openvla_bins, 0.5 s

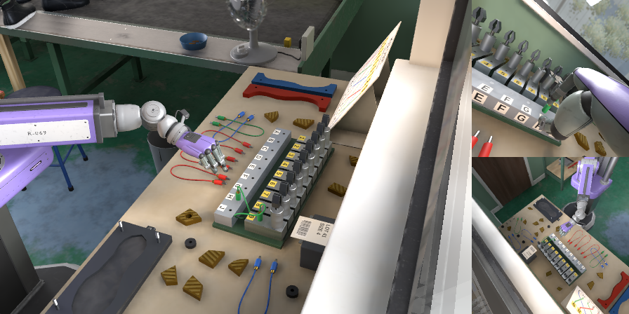R -46 31 1361, 45 80 40, 74 -7 -67, 9, tips 14 28 122, 15 67 123, 6 36 87, -9 32 78, -18 32 70. Base. Camera 962, -4 -79 -61

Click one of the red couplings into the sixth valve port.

99 115 160 176 217 145 24 128 128 128 128 128 128 128 128 128 128 128 128 128 128 128 128 128 128
